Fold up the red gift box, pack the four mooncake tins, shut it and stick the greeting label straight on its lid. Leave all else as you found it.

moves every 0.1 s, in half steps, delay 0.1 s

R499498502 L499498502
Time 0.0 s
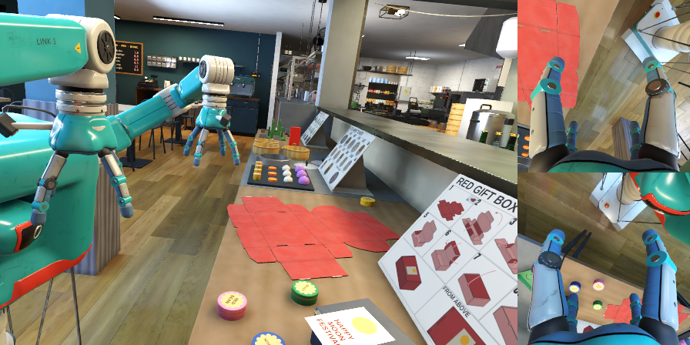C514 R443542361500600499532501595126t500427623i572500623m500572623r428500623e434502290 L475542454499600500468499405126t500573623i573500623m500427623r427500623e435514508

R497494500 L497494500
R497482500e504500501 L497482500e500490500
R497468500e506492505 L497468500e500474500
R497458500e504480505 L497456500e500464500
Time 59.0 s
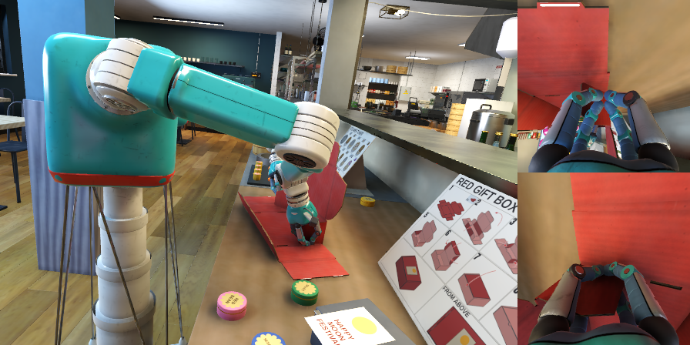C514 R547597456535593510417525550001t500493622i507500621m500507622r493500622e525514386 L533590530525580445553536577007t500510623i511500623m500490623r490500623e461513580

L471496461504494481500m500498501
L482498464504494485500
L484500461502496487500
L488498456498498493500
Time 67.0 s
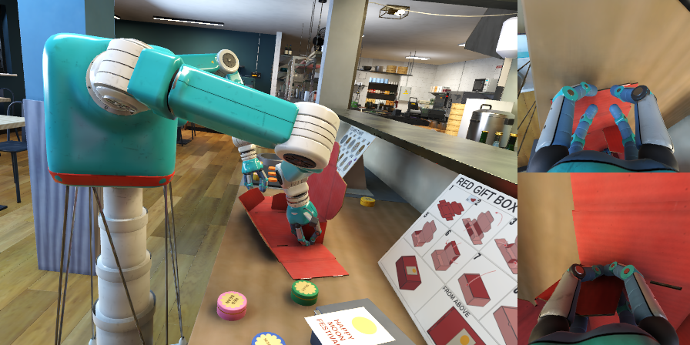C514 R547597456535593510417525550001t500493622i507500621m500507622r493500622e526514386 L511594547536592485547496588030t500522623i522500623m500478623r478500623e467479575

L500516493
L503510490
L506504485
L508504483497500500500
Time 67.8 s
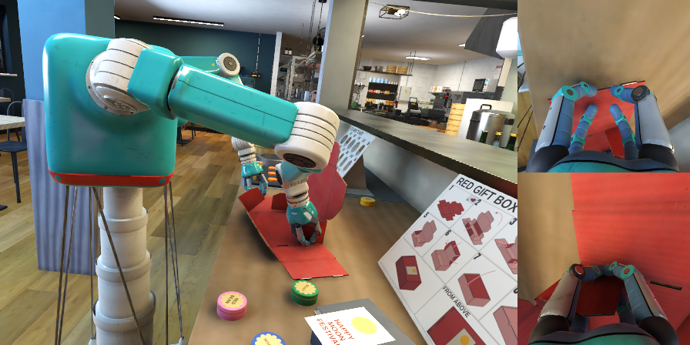C514 R547597456535593510417525550001t500493622i507500621m500507622r493500622e526514386 L511597544536592485547496588030t500522623i522500623m500478623r478500623e468482574

L503504492497502500500
L504500491484504498500
L503498490469504495500
L500496493463506493500
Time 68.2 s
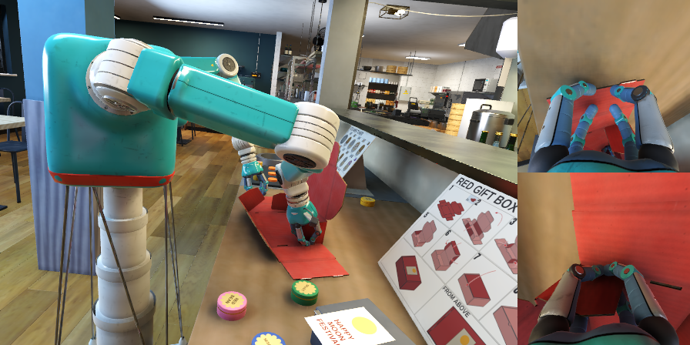C514 R547597456535593510417525550001t500493622i507500621m500507622r493500622e526514386 L512596544537590478549501587030t500522623i524500623m500478623r478500623e466483576

L500492493462508494500
L502484494464506495500i496500500
L503478492468506493500i494500499
L504472488478504496500i491500498
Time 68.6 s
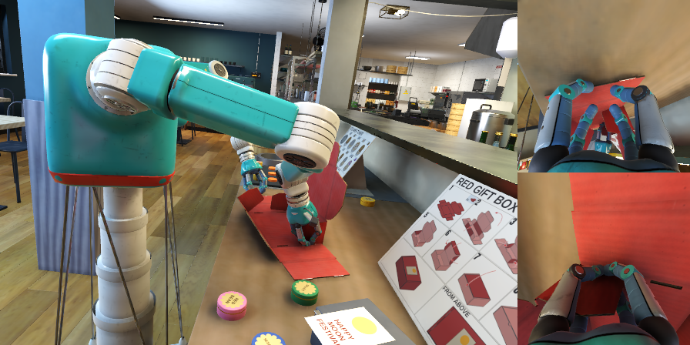C514 R547597456535593510417525550001t500493622i507500621m500507622r493500622e526514386 L511593544540580455553520583030t500522623i528500625m500478623r478500623e455489587

L508468479491500498500i489500498
L513466470506498502500i489500498
L514468461516498505500i488500497
L517470450522496507500i487500497
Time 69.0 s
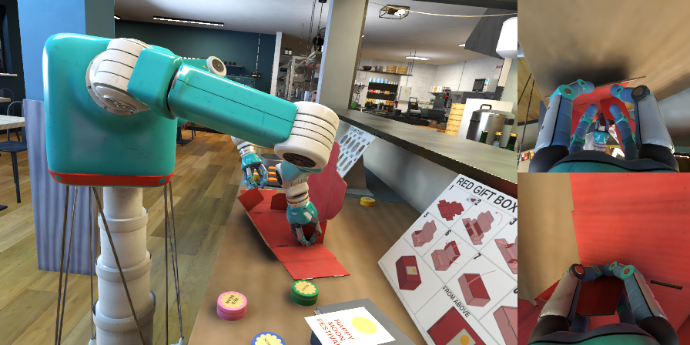C514 R547597456535593510417526550001t500493622i507500621m500507622r493500622e526514386 L512587542540580455553520583030t500522623i527500625m500478623r478500623e453486588

L518474446524496508500i486500497
L515486444520498507500i487500497
L506496452516496505500
L497502463518496506500i497500499
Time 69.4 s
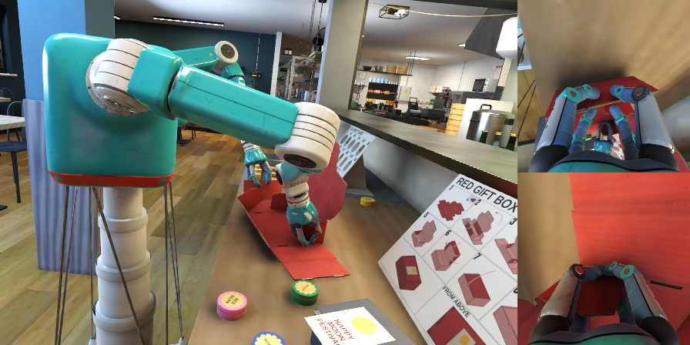C514 R547597456535593510417525550001t500493622i507500621m500507622r493500622e526514386 L513582532536589471550508586030t500522623i516500622m500478623r478500623e465472574

L495508469524496508500i499500500
L498516479530496513500i501500501
L501518488532496514500i502500501e548484389
L504510495523496510500i503500501e525496436
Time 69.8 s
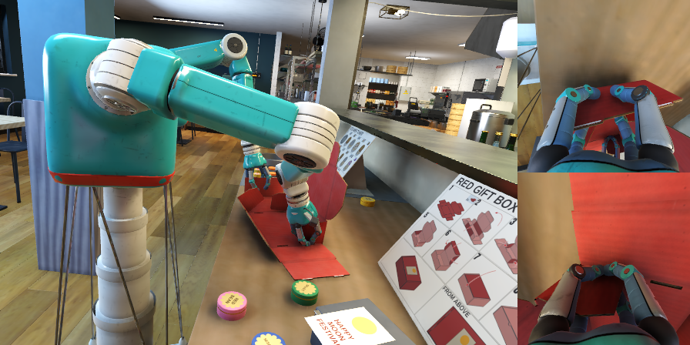C514 R547597456535593510417525550001t500493622i507500621m500507622r493500622e526514386 L512585527530595490548494588030t500522623i517500622m500478623r478500623e476467555

Li502500500e508500476
Li502500500
L504500498
Lm500504500r504500500
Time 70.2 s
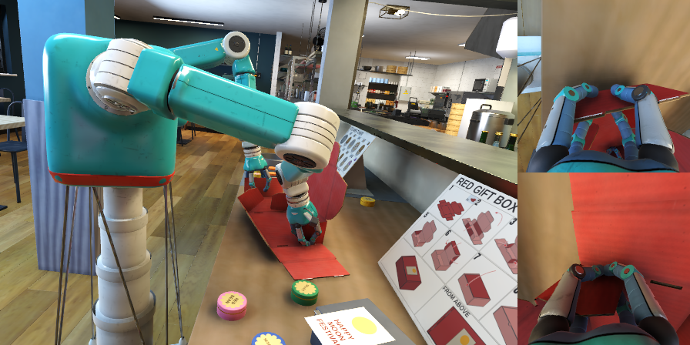C514 R547597456535593510417525550001t500493622i507500621m500507622r493500622e526514386 L511586527527596497547489588031t500523624i520500623m500478623r478500623e479466547

Lm500506500r506500500
hold
Lm500506499r506500499
Lm500506499r506500499
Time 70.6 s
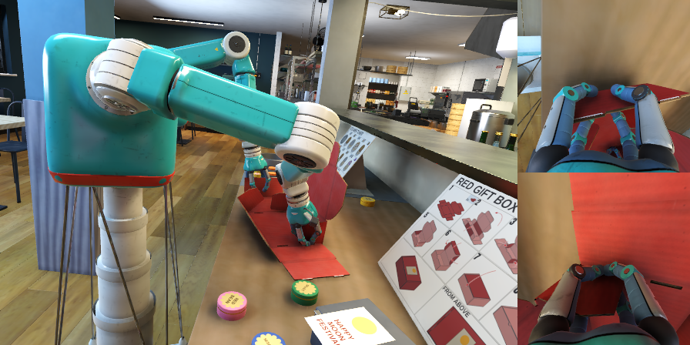C514 R547597456535593510417525550001t500493622i507500621m500507622r493500622e526514386 L511586527527596497546489588027t500523624i520500623m500483623r483500624e479466547

Lm500505500r506500500
Lm500505500
Lm500505500r505500500
Lm500505500r506500500
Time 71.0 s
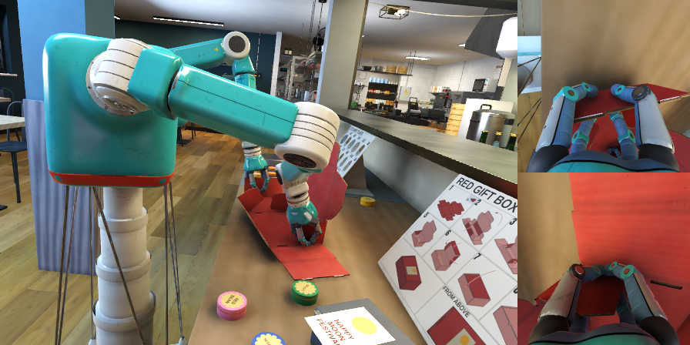C514 R547597456535593510417525550001t500493622i507500621m500507622r493500622e526514386 L511586527527596497546489588021t500523624i520500623m500489623r489500623e479466547

Lm500505500r506500500
Lm500505500r506500500
Lt500498499r504500499
Lt500494498i495500498m500506496r507500496
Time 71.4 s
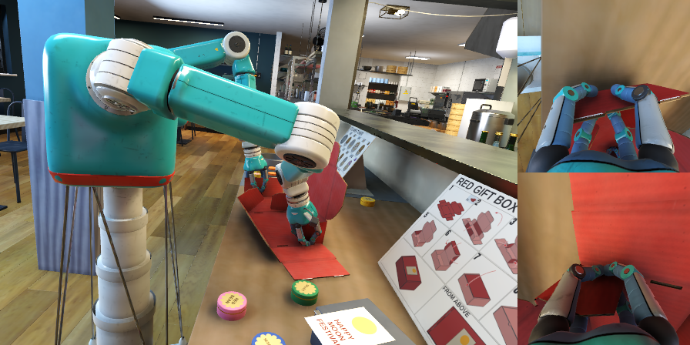C514 R547597456535593510417525550001t500493622i507500621m500507622r493500622e526514386 L511586527527596497546489588017t500523624i520500623m500492624r493500625e479466547

Lt500491497i490500496m500511493r512500492
L503498500t500489495i487500494m500514490r514500490
L503488502504500501500t500491496e499490492
L503476502510500503500i492500497m500514492r514500492e497478480
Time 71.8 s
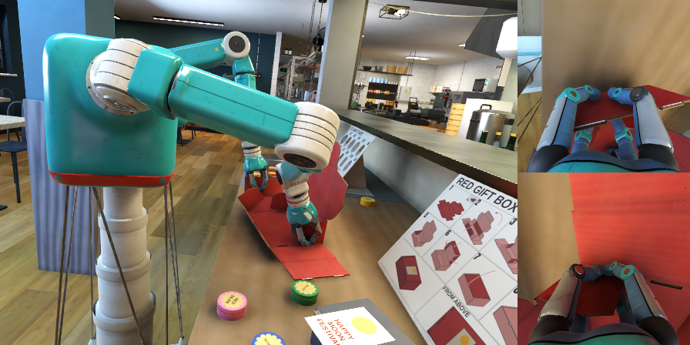C514 R547597456535593510417525550001t500493622i507500621m500507622r493500622e526514386 L511586527527596498546489588009t500516621i514500620m500494623r495500623e479466547

L507466490515498504500t500497499i495500498m500512493r512500493e499466454
L511458478518496506500t500498499i496500499m500511494r511500494e500460430
L515454466522496507500t500497499i495500498m500512493r512500493e499466424
L517460460527496507500t500495498i493500497m500514492r514500492e501484448
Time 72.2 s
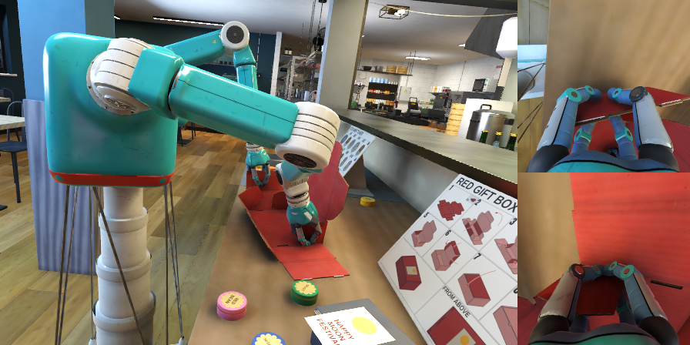C514 R547597457535593511417525550001t500493622i507500621m500507622r493500622e525514386 L513578524524597509546480587010t500516621i514500621m500493623r495500623e479460538

L517468453528496509500r514500491e507506470
L518476449526496509500e513522480
L517482450522496507500i493500496e515530476
L516486455520498507500e515532474
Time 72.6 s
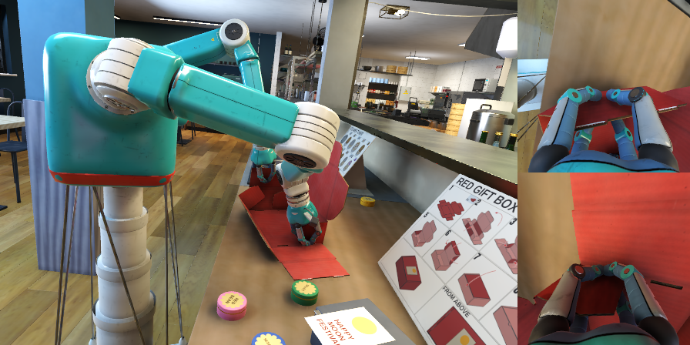C514 R547597457535593511417525550001t500493622i507500621m500507622r493500622e525514386 L516573513518594529545466583007t500514621i513500621m500494623r495500623e480460529

L511492471512498504500t500498499e510522483
L506496489e503508492
L503496500500500500500e500500500
hold
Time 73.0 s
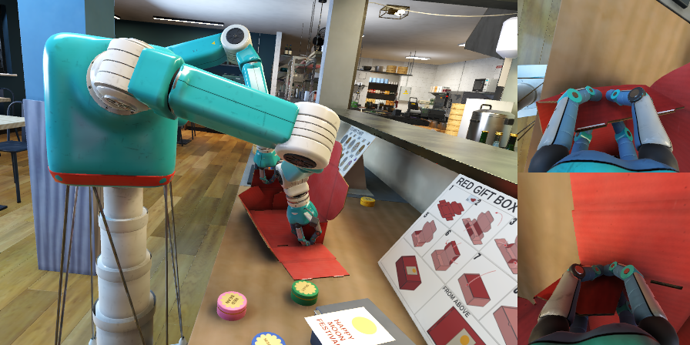C514 R547597457535593511417525550001t500493622i507500621m500507622r493500622e525514386 L517572509515592536545461580006t500513621i513500621m500494623r494500623e482465526

Li493499496
L503500500i494499497m500511494r512500493
Lt500499500i498500499m500504498r505500498
Lt500501500i501500500m500499500r499500500
Lt500502500i502500500m500498500r498500500
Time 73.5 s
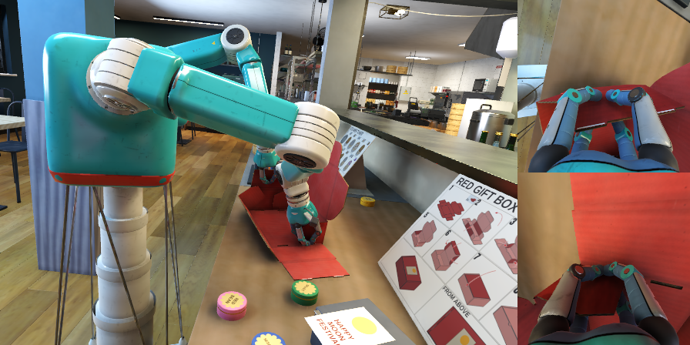C514 R547597457535593511417525550001t500493622i507500621m500507622r493500622e525514386 L517572509515592536545461580007t500514621i513500621m500493623r494500624e482465526

Lt500504500i503500500m500497499r497500499
Lt500505500i504500500m500496499r496500499
Lt500513502i514500501m500482500r482500500
Lt500521502i526500501m500475500r473500500
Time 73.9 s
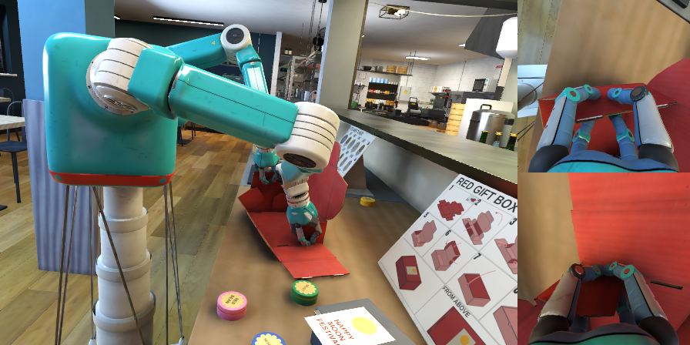C514 R547597457535593510417525550001t500493621i507500621m500507622r493500622e525514386 L517571509515592536545461580014t500517621i517500621m500490623r491500623e482465526

Lt500527502i537500499m500469500r468500500
Lt500529501i543500496m500469500r468500500
Lt500532499i531500499m500470500r469500500
Lt500536495i523500500m500471499r471500499
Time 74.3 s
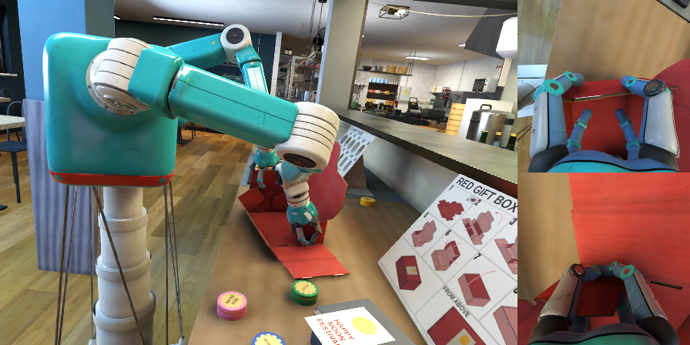C514 R547597457535593510417525550001t500493621i507500621m500507622r493500622e525514386 L517571509515592536545461581071t500545624i550500622m500461623r461500624e482465526

Lt500528494i508500502m500480499r480500499
Lt500511498i501500502
Lt500494503
Lt500489504i496500501
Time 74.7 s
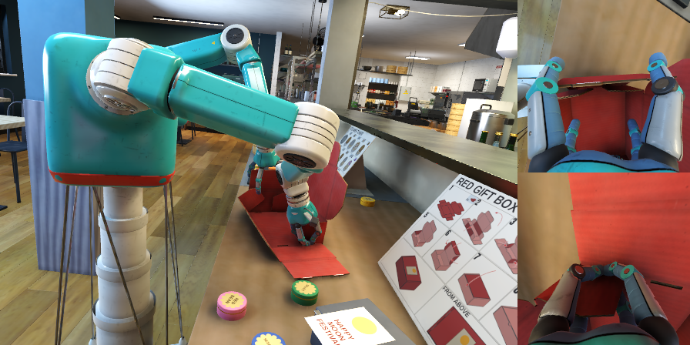C514 R547597457535593510417525550001t500493621i507500621m500507622r493500622e525514386 L517571508515592536545461580126t500580619i572500622m500433623r433500623e482465526

L502500504t500491502m500499500
L491492518492500501500i497500501
L477480538483502500500
L458472563474502501500e461450596
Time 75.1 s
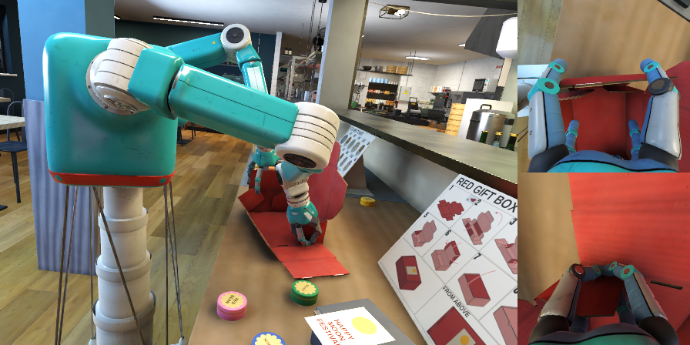C514 R547597457535593511417525550001t500493621i507500621m500507622r493500622e525514386 L516571510515593533545463581124t500569623i569500623m500431623r432500623e481463528

L444468583466502502500i501500500e440450627
L441478586464502501500i500500499e426480657
L443494580468504499500e418520668
L450510575474502498500e410550658
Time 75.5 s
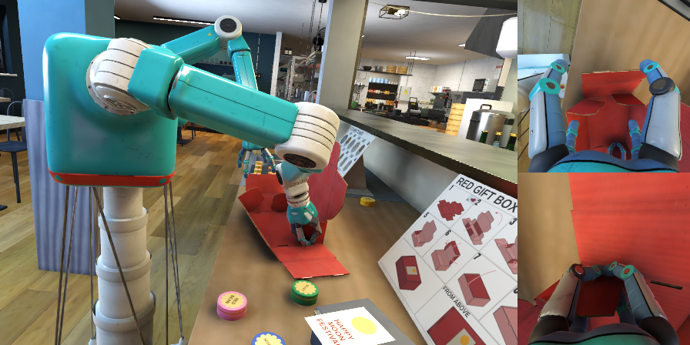C514 R547597457535593510417525550001t500493621i507500621m500507622r493500622e526514386 L505565526516598511547483587124t500569623i569500624m500431623r432500623e469455556

L454524573477502498500i501500500e405570638
L453542567474502498500e401580616
L454558558474502498500e410578588
L463570533480502497500e446574552
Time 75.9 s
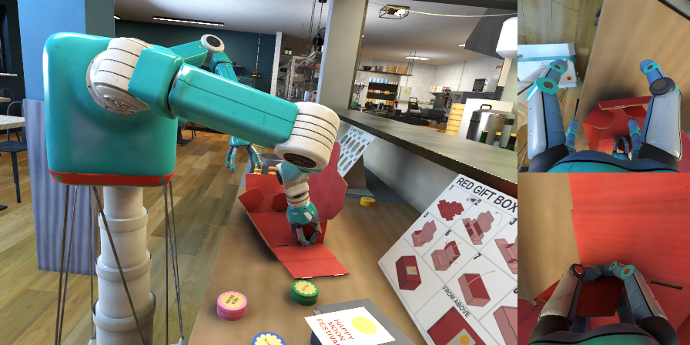C514 R547597457535593510417525550001t500493621i507500621m500507622r493500622e525514386 L493570541518598491548499587124t500569623i569500623m500431623r432500623e448469586

L478572503487500498500e484566525
L490562480493500500500e514554505
L498550466496500499500e530544493
L505530456e534536488
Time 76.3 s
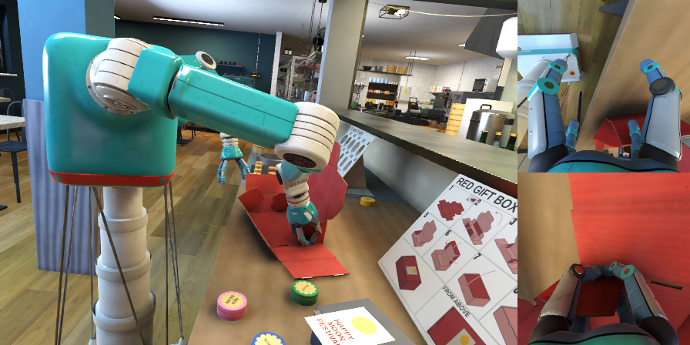C514 R547597457535593510417525550001t500493621i507500621m500507622r493500622e526514386 L487585543520596479549509587124t500569623i569500623m500431623r432500623e443483594

L507514450500500497500
L507498450500498490500
L506486452499498484500
L509482452495498476500
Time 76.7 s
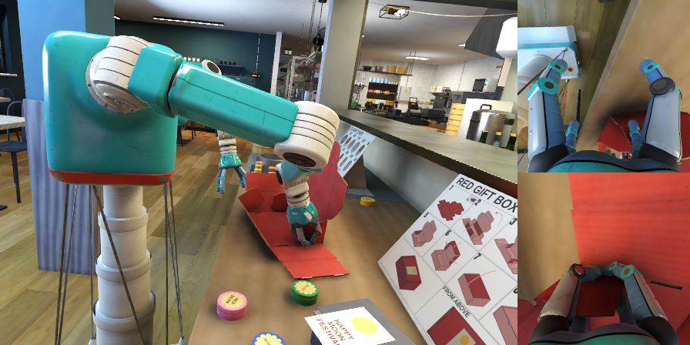C514 R547597457535593510417525550001t500493621i507500621m500507622r493500622e525514387 L487589532523595479549507587124t500569623i569500623m500431623r432500623e448490592

L511484451494498471500
L513490455494498471500r499500500
L517494458495498474500
L517498460494498478500
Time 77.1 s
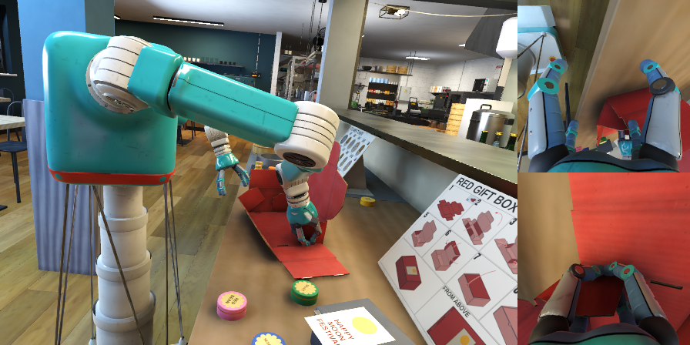C514 R547597457535593510417525550001t500493621i507500621m500507622r493500622e525514387 L489586522542588476548501588124t500569623i569500623m500431623r433500624e446500593

L516500462496500482500r498500499
L515502464498500486500r497500499
L515504466500500490500
L511504478500500493500r497500499
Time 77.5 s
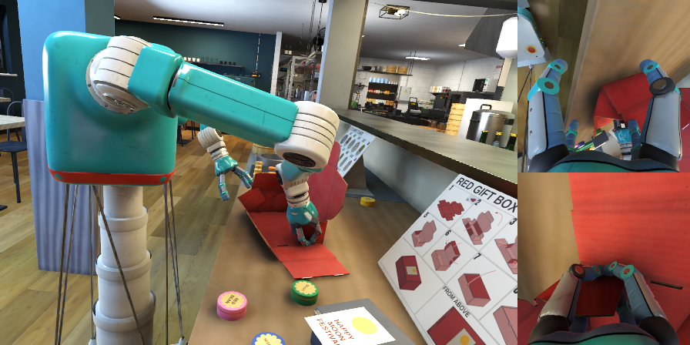C514 R547597457535593510417525550001t500493621i507500621m500507622r493500622e525514387 L493585513554580474547497588124t500569623i569500623m500431623r433500624e448511590

L508502486
hold
hold
hold
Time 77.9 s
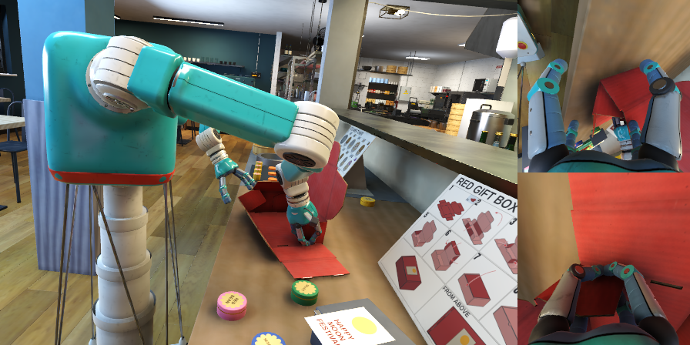C514 R547597457535593510417525550001t500493621i507500621m500507622r493500622e525514387 L494586510557578474546495589124t500569623i569500623m500431623r431500623e449515589

L512502497502500501500t500494500i495500500m500506500r505500500
L522502494501500498500r506500500
L528502493i495500500m500505500
L526502495501500498500t500498500i495500500m500505500r507500501
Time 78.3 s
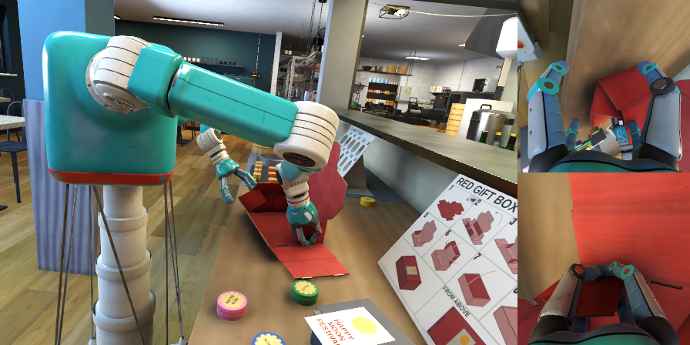C514 R547597457535593510417525550001t500493621i507500621m500507622r493500622e525514387 L496586509558577474546495589115t500564623i565500623m500436623r433500623e450515588

L525502493t500498500i495500500m500505500r507500501
L525502493502502501500i495500500m500505500r507500501
L526500495499502502500t500498500i495500500m500505500r507500501e520490490
L525500493t500497500i495500500m500500501r507500501
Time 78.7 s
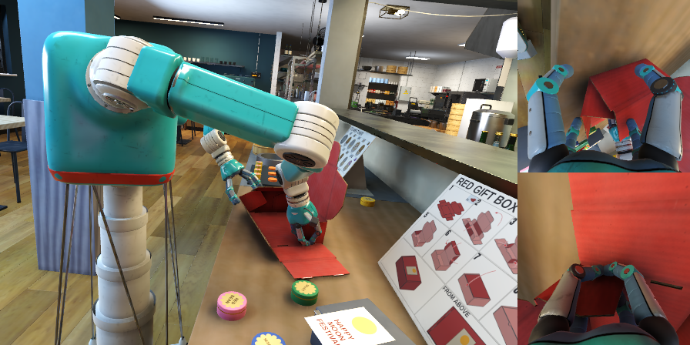C514 R547597457535593510417525550001t500493621i507500621m500507622r493500622e525514387 L501585507560576474546494589107t500561623i560500623m500441623r438500623e453516586

L525500493498502503500t500497500i495500500m500499500r507500500
L523498492t500497500i495500500
L522498491t500497500i495500500r506500500
L522500487t500496500i495500500r507500501
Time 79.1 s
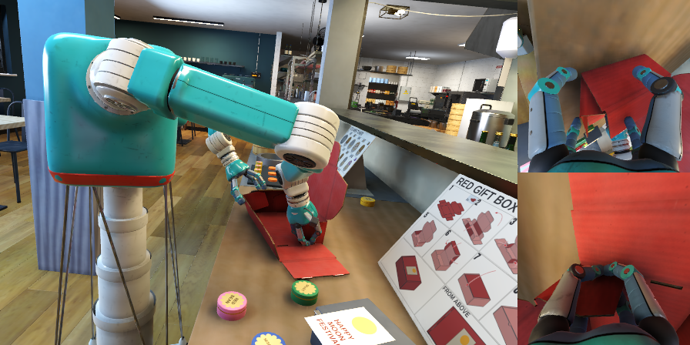C514 R547597457535593510417525550001t500493621i507500621m500507622r493500622e525514386 L505585505560575471547496588104t500558623i554500623m500441623r444500622e456514585

L522500484t500496500i495500500r507500501
L522500484t500497500i495500500r507500501
L517500488t500497500i495500500r506500500
L513502492t500497500i495500500r500500501
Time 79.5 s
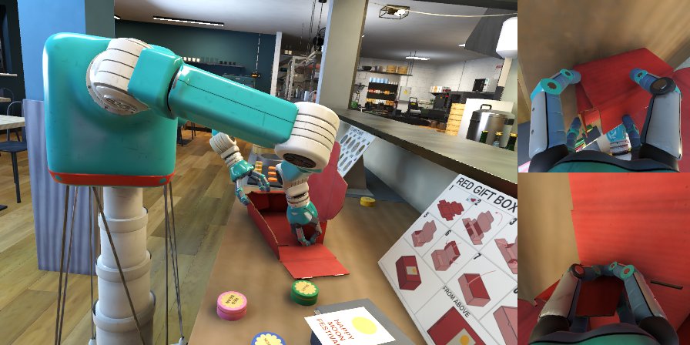C514 R547597457535593510417525550001t500493621i507500621m500507622r493500622e525514386 L509584502559575471547496588100t500554623i549500623m500440623r449500623e459514581

L511504496504500505500t500497500i499500500r499500500
L507506498506500509500t500497500i499500500
L506508499509498514500t500497500
L503512502512498521500
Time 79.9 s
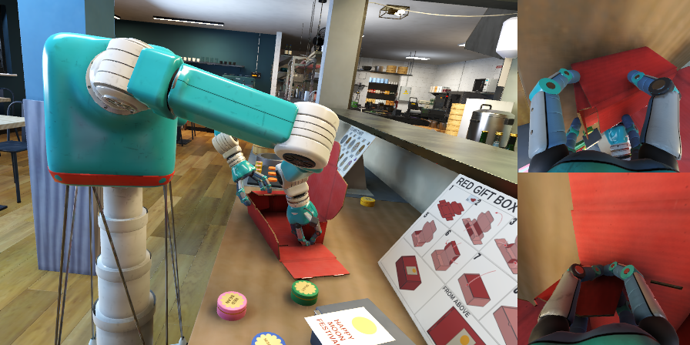C514 R547597457535593510417525550001t500493621i507500621m500507622r493500622e525514386 L509584501557578473547496588097t500550623i551500623m500440623r449500623e462513579

L501514506514500525500t500498500
L501514506515500526500
L501514506515498531500
L501516506515498534500
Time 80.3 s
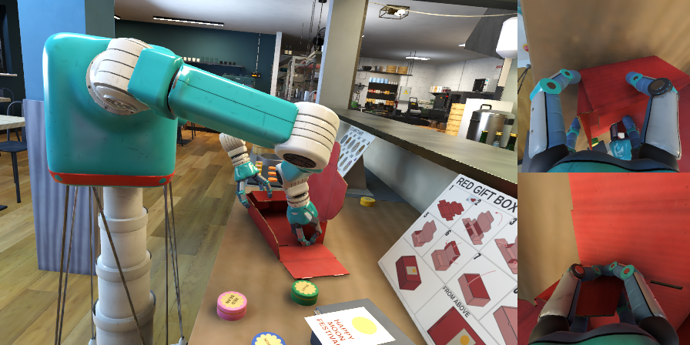C514 R547597457535593510417525550001t500493621i507500621m500507622r493500622e525514386 L509587501543588481548495588094t500548623i549500623m500440623r447500622e469507574

L501518506514500535500t500497500i489500500m500511501r513500501
L500522507512500534500
L498528509513498532500m500510501r519500502
L497538510514498535500t500496500i493500499m500508500r522500502
